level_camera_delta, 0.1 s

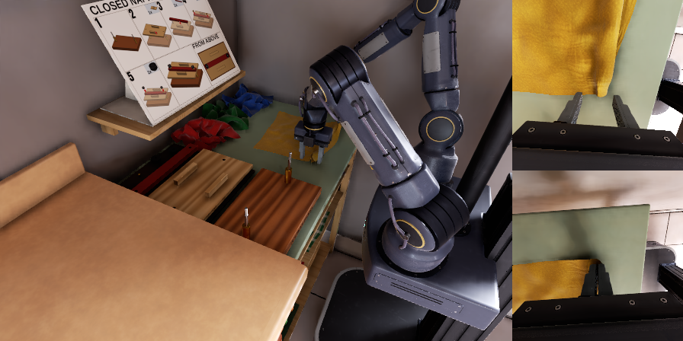R 337 643 1160, 0 100 0, 89 0 -45, 2. L 191 655 925, 5 100 8, 90 -1 -45, 50. Base. Camera 680, 1 61 79, 100 -1 0

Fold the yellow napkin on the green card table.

R500500500500500500503 L503494498500501500500 B500500500
